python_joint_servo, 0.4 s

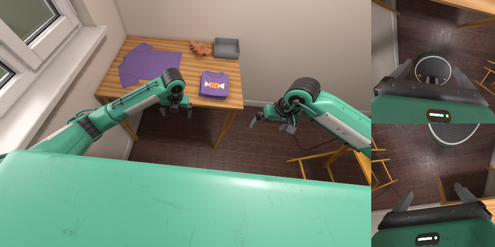R joints 38 60 -48 126 -112 99 -125, 442 -301 183, 0 0 -100, 0 100 0, 110. L joints 43 25 -56 110 52 -110 66, 493 89 142, 0 0 -100, 0 -100 0, 110. Torso joints 741. Base. Head 6 60. Camera 120 6 715, 50 5 -87, 10 -99 0
right.servo_j([0.666, 1.048, -0.833, 2.193, -1.956, 1.727, -2.189])
right.gripper.move(0.110)
left.servo_j([0.748, 0.432, -0.985, 1.923, 0.901, -1.921, 1.143])
left.gripper.move(0.110)
torso.move(0.741)
base.move(0.000, 0.000, 0.000)
head.move(0.103, 1.046)

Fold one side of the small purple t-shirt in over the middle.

right.servo_j([0.665, 1.049, -0.832, 2.194, -1.955, 1.727, -2.188])
left.servo_j([0.748, 0.432, -0.985, 1.925, 0.901, -1.922, 1.145])
base.move(0.105, 0.009, -0.002)
